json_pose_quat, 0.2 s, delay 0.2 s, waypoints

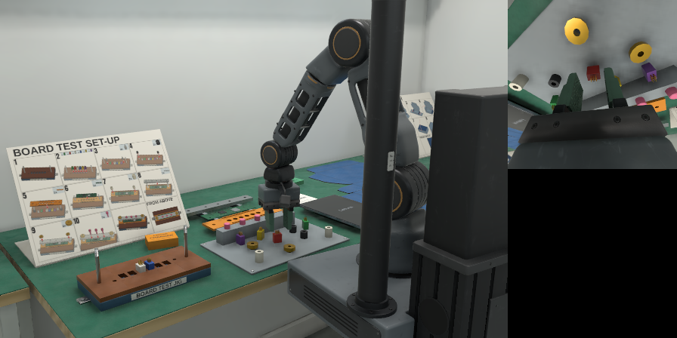R 364 104 859, 0 0 -100, 22 98 0, 36. Base. Camera -693 756 1322, 85 -47 -25, -48 -88 -1
{"arm": {"position": [0.364, 0.104, 0.859], "rotation": [0.000, 0.109, 0.994, 0.000], "gripper": 0.036}, "base": [0.000, 0.000, 0.000]}

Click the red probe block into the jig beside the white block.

{"arm": {"position": [0.363, 0.105, 0.838], "rotation": [0.002, 0.111, 0.994, -0.001]}, "base": [0.000, 0.000, 0.001]}
